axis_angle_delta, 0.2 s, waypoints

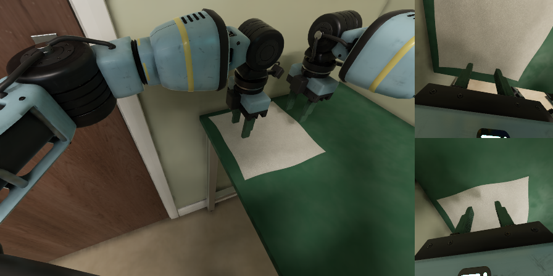R 667 -169 61, -1 0 -100, -87 -50 1, 48. L 581 -14 60, 1 1 -100, -87 -49 -1, 49. Base. Head 10 48. Camera 224 14 396, 66 12 -74, 17 -98 0

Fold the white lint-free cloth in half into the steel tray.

right position: 0.1 0.1 -1.9
left position: 0.0 0.0 -1.7
base: 0.0 0.0 0.0
head: -0.1 0.0
